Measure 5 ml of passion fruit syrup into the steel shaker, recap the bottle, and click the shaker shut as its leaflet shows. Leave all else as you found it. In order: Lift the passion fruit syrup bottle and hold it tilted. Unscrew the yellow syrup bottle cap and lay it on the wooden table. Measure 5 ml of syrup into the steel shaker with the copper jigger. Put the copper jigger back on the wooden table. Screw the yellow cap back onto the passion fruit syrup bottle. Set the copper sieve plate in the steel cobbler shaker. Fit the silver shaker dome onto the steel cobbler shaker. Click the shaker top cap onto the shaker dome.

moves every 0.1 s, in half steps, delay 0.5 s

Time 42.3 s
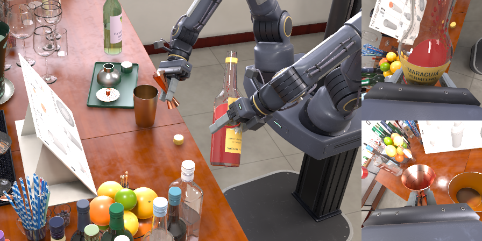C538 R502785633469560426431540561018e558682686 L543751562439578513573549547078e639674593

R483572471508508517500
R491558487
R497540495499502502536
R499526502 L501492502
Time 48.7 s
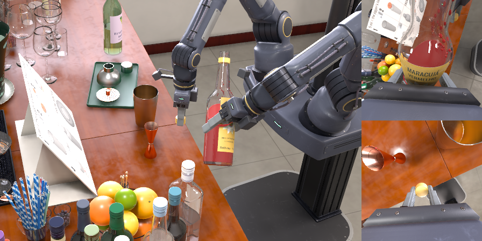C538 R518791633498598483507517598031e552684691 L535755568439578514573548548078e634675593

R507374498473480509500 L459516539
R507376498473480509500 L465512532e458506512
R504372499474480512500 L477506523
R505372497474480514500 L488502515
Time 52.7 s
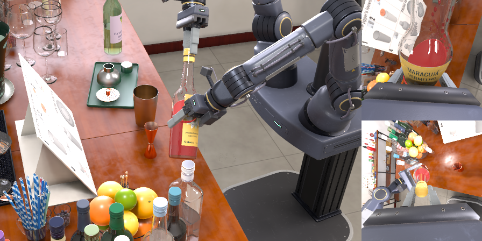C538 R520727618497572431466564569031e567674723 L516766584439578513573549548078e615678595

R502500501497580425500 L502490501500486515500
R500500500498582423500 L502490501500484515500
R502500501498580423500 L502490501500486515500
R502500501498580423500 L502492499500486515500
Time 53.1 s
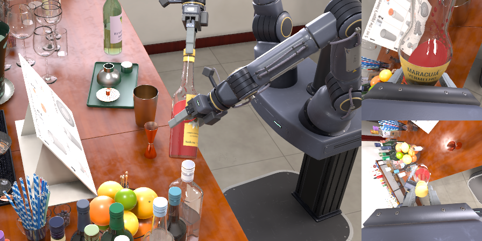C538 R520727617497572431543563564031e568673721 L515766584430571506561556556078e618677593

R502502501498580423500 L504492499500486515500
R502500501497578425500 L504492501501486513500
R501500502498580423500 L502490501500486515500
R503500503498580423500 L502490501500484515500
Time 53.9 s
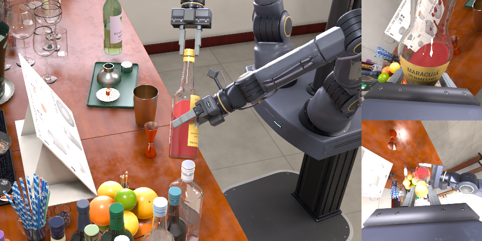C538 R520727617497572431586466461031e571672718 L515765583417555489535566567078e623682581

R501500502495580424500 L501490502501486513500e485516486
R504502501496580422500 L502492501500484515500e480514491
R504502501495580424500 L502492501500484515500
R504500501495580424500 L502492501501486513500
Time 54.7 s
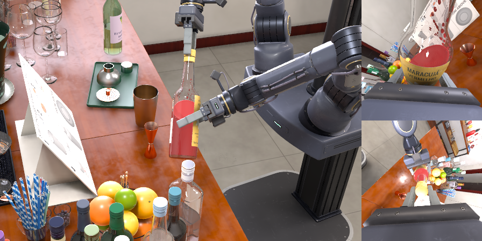C538 R520728617497572431443442442031e575671714 L515764582411537471505569572078e618689574

R502500501499538465500 L501492502500492506500
R502500501498528475500 L501494502501494504500
R502500501499524479500 L502492501499494504500
R502500501499520481500 L504492501499494504500
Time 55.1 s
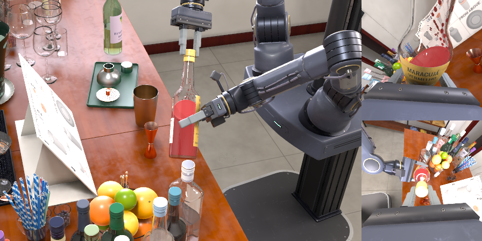C538 R520728617497572431402483487031e578670712 L515764582412528463492569572078e613692573

R502498501499516487500
R502500501500512492500 L501492502499496504500
R501498502499498502500 L504494501500500500500
hold
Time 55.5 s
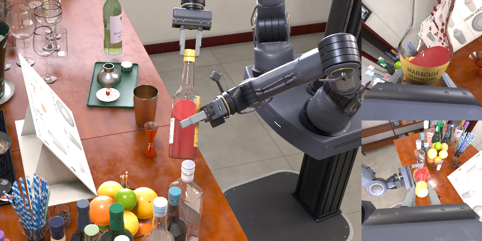C538 R520728617497572431400501505031e578670711 L515764582412527461488568572078e611693572

hold
hold
hold
R501498502499498502519
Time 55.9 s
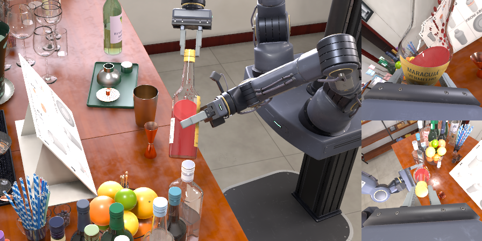C538 R520728617498572431401507510031e579670710 L515764582412526460487568572078e611693572

hold
hold
hold
hold
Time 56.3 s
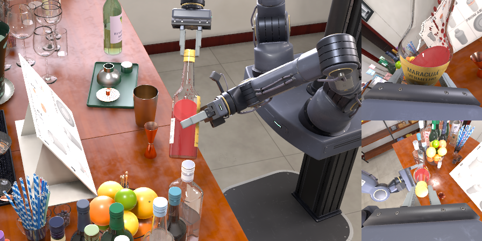C538 R520728617498572431401506509031e578670710 L515764582412526459487568572078e610693572

L501494502
R503496503 L501494502498500501500
R504490509
R503482519
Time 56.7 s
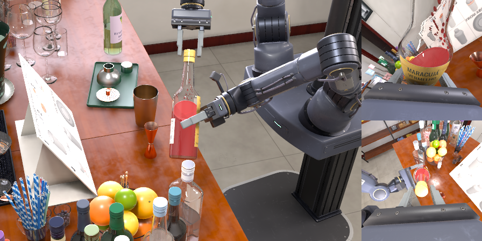C538 R520728617498572431401506509050e578670710 L515764582412527460488568573078e611693572

R500474533501498502500 L501494502
R495476544505494505490 L498498501502500501500
R479500555509486513500 L485506500508502500500
R461534562513476520500 L472516497517506498500
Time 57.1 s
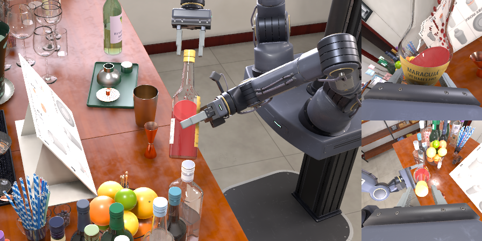C538 R520727618498572431401506508050e578670711 L515764582412527460488568572078e611693572

R443564566518466525500 L456528495528510497500
R437580566521460528500 L446534492535512495500
R435588568523456531500 L440540492537512493500
R436586568523454529500 L442538493536512495500
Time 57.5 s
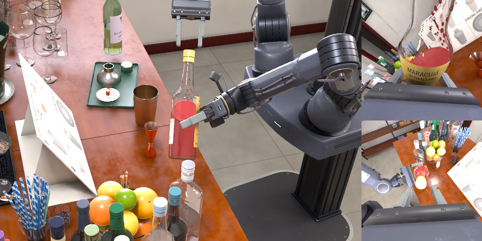C538 R518724626498574433400501504050e579670716 L513765582412528461488566574078e610694572

R434588569524454527500 L441538495538514496500e481560462
R432590571524452525500 L440538492539514494500e478564465
R432588569522452525500 L442538493537514493500
R434586571523450523500 L443536495536512495500
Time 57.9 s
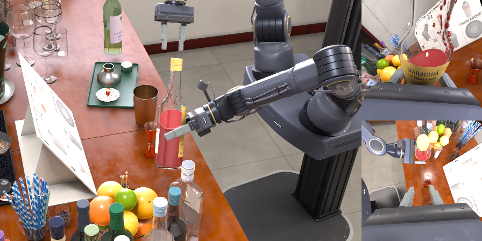C538 R505740640500583444405482474040e571672711 L501774580411540477497546589078e608700566

R436584570522450518500 L455538496530510496500
R434586569523450516500 L469540498521508497500
R434586569523448516500 L485542500513504499500
R434586571523446514500 L496538501
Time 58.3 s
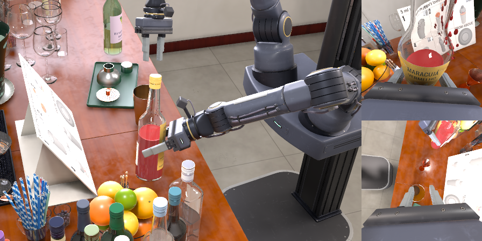C538 R489760655500591459425473439040e559677704 L488784578412548499509519598078e603713559

R434584569522448512500 L501524502
R435582568522450510500 L501518502502500501532
R438578564521452508500e438578486 L503510505
R443570557519454505500 L503502503500500500500
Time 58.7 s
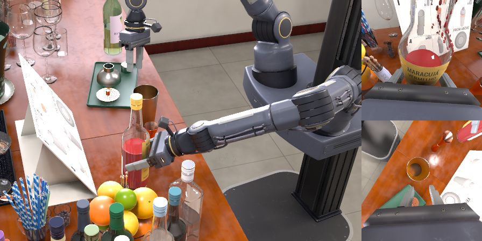C538 R475779669501597475457478412040e544688700 L480794576414549512514502599078e598726556

R457554545515466504500 L504506501
R472534528510478503500
R488512513504490501500
hold
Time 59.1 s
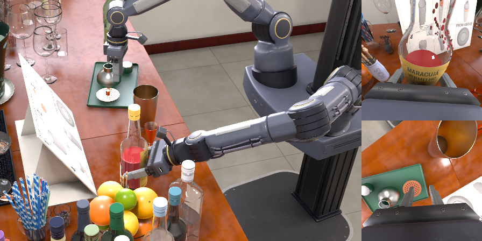C538 R459799685501600493499493400040e529703698 L479799577414549512514500599094e597731555

hold
hold
hold
hold
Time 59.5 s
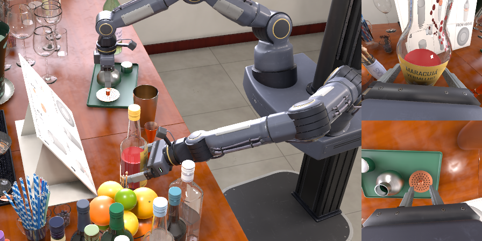C538 R453806691501600499513499401040e523712697 L480799577414549512514501599110e597731555

hold
R502498499
hold
hold
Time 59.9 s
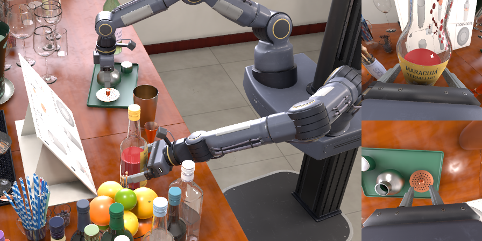C538 R453806691501600500513500401040e523712697 L480800577414549512514500599110e597731555

L504496501
R502506501 L513486499
R502518501499500502500 L523472498
R502530501501502502500 L541454494
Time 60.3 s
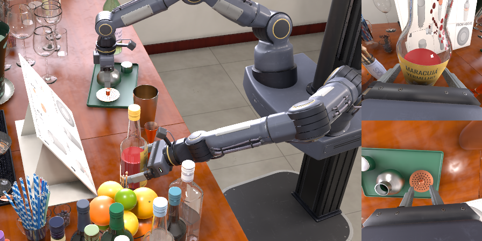C538 R453806690501600500513500401040e523712697 L480800577414549512514500599110e597731555

R504538501 L556440492
R504536501 L567432491
R501530502500500500460 L575432489
R500522500 L588436488
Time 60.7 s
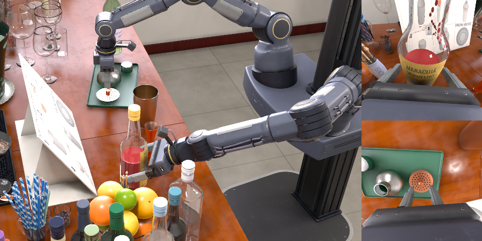C538 R453808690500600499513499401040e523712697 L482797577414549512514501599110e599729554

R502514501 L590446489
R502506501 L575458491
L552472493
L526486496
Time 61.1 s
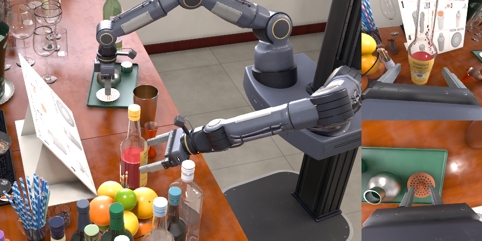C538 R453816691500600500512500401040e521716696 L498782574414549512514501599110e613715553

hold
hold
hold
R502492501
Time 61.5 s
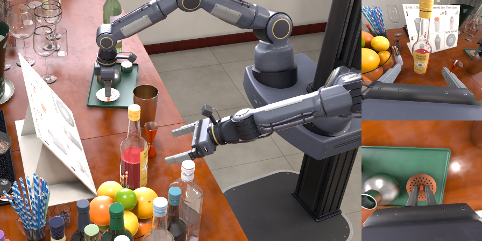C538 R453817691500600500512500401014e520718696 L511774572414549512514501599110e629706554

R504480499
R508460494499498502500
R514442485499494502500
R525426476500488500500
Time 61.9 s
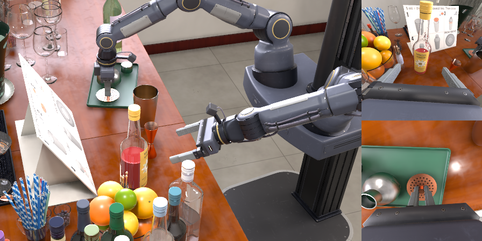C538 R453817691500600501512501401013e521718696 L512774572414549512514500599110e630706554

R534414464501484498500
R543406454501482498500
R549408449500478500500
R552414443498476499500
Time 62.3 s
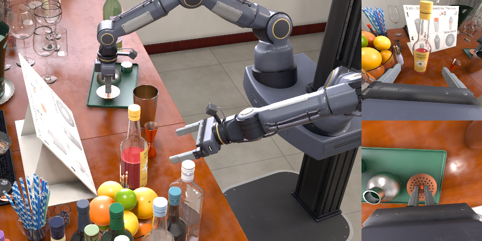C538 R455810689499600500514500401013e523712696 L512774572414549512514500599110e630706554

R556424438499474498500
R564440430501470498500
R567460425500468500500
R562480431500472500500e535478478
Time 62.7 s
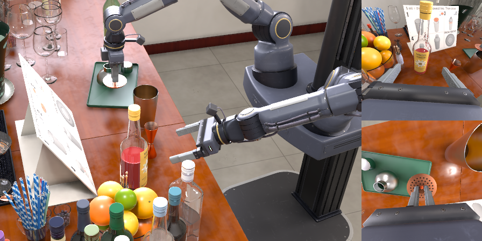C538 R463791679499600500528500404013e533699695 L512774572414549512514500599110e630706554

R553492442500476500500
R538500458500482500500
R525502478498490499500
R513502491499496498500
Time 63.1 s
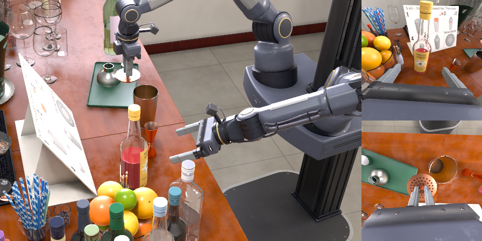C538 R476778665499600500548500412013e544689693 L512774572414549512514500599110e630706554

hold
R500500500500500500500
hold
R501498502
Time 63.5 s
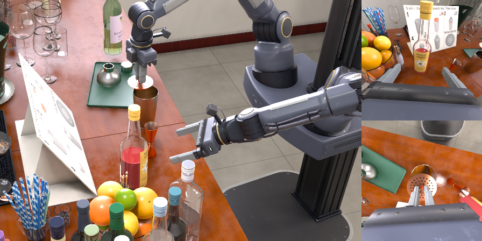C538 R485778655500600500559500420013e548687690 L512774572414549512514500599110e630706554

hold
hold
hold
hold
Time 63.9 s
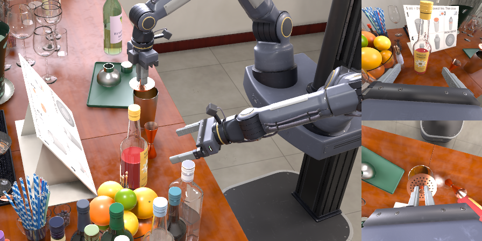C538 R485778654500600499560499420013e548687690 L512774572414549512514500599110e630706554

hold
R501500502
hold
hold
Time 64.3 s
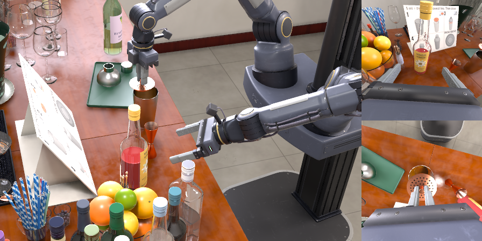C538 R485778654500600499560499420013e548687690 L512774572414549512514500599110e630706554

hold
R503504505
R506510508
R512518509
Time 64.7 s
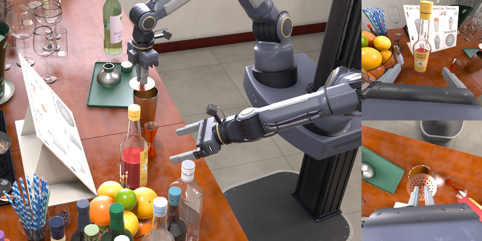C538 R485778655500600499560499420013e548687690 L512774572414549512514500599110e630706554

R515522512
R512522509
R509522506
R505520503
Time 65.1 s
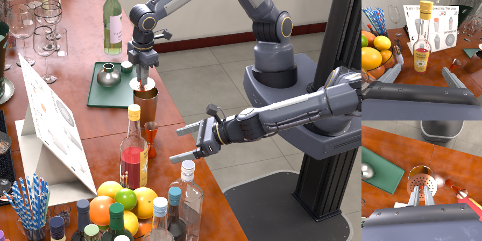C538 R486780655500600499560499420013e548687690 L512774572414549512514500599110e630706554

R501518502
R501512502
R501508502
hold
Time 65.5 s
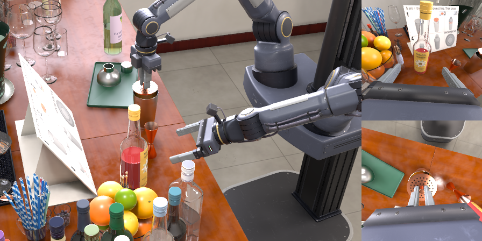C538 R488784657500600499560500420013e548687690 L512774572414549512514500599110e630706554

hold
hold
R502500501500500500500
hold
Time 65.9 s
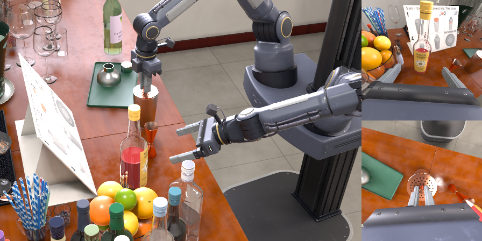C538 R488788657500600499560500420013e547688690 L512774572414549512514500599110e630706554

hold
R501500502500500500525
hold
hold
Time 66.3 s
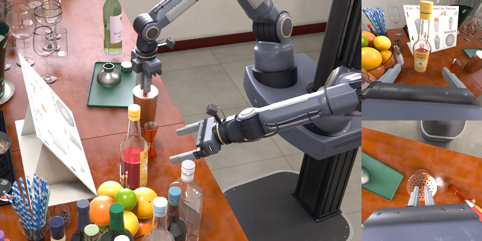C538 R488788657500600500560500420013e547688690 L512774572414549512514500599110e630706554

hold
hold
hold
hold
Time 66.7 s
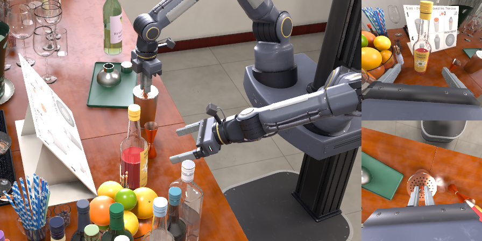C538 R488788657500600500560500420013e547688689 L512774572414549512514500599110e630706554

R500492500
R499484502500500500522
R497470510
R493456519500504500500
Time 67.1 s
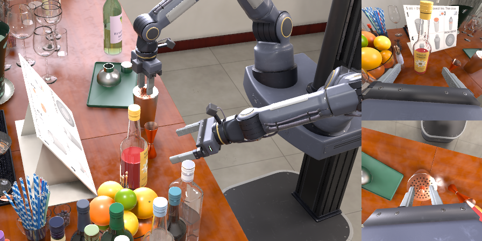C538 R488788657500600500560500420038e547688689 L512774572414549512514500599110e630706554

R481454534500508500500
R469462554500514500500
R457486576500518500500
R450510586500520500500
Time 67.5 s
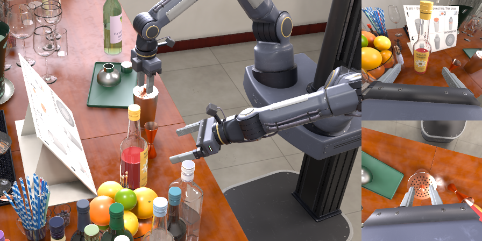C538 R487783658500600500560500420038e548687691 L512774572414549512514500599110e630706554

R444526595500524500500
R444534593499524502500
R443540599499524502500
R445542599500524500500
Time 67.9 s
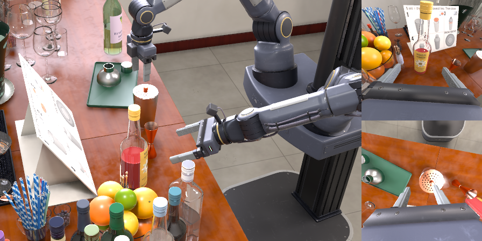C538 R481777668500600500552500415060e547686696 L512774572414549512514500599110e630706554

R443540597500524500500e450548518
R444540595500522500500
R450538586501520502500
R457532576501518502500
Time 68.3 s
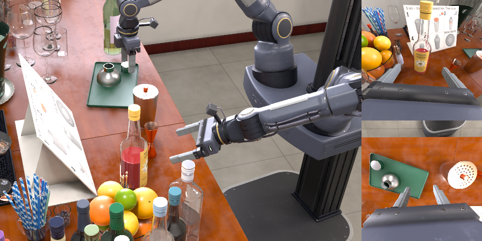C538 R467786691500600500534500406060e539691701 L512774572414549512514500599110e630706554

R468524558499516502500
R480514538500510500500
R491506518
hold
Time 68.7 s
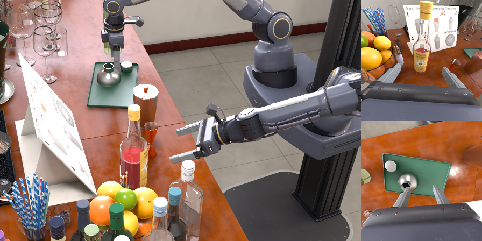C538 R456794710500600500519500402060e528702706 L512774572414549512514500599110e630706554

hold
hold
hold
hold
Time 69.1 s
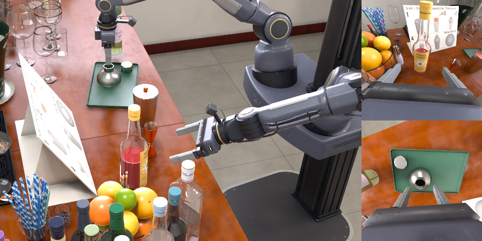C538 R451798717500600500513500401060e524708710 L512774572414549512514500599110e630706554

hold
hold
hold
R502506501
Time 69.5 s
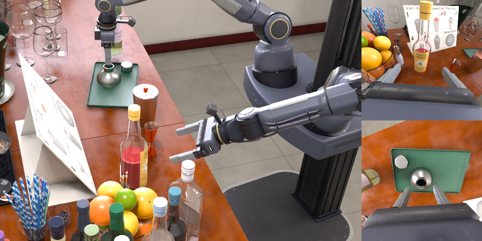C538 R451797717500600501513500401060e524708710 L512774572414549512514500599110e630706554

R502516501499502502500
R503528503
R505536503
R504536501498500499500
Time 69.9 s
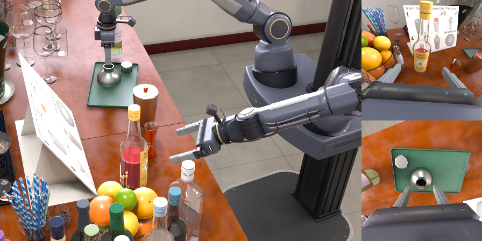C538 R451798717500600501513501401060e524708710 L512774572414549512514500599110e630706554

R502532501498500499460
R500522500500500500460
R502514501500500500460
R502506501500500500460
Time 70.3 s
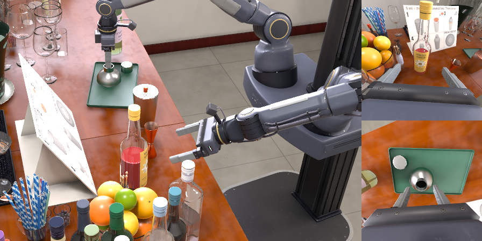C538 R452803717499600500512500401060e523710710 L512774572414549512514500599110e630706554

R502500501500500500460
R502500501500500500490
R502500501500500500490
R502500501500500500490
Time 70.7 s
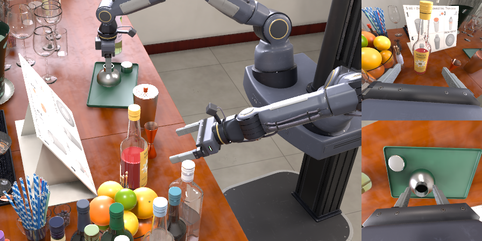C538 R452809717500600500512500401043e521713710 L512774572414549512514500599110e630706554

hold
hold
hold
hold
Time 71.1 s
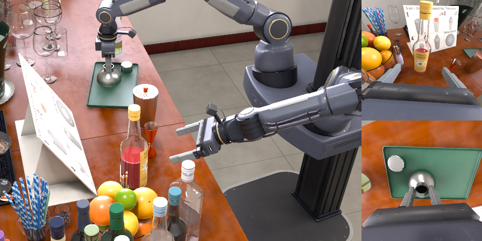C538 R452809717500600500512500401037e521713710 L512774572414549512514500599110e630706554

hold
R502490501
R503480497
R509462488499498502500
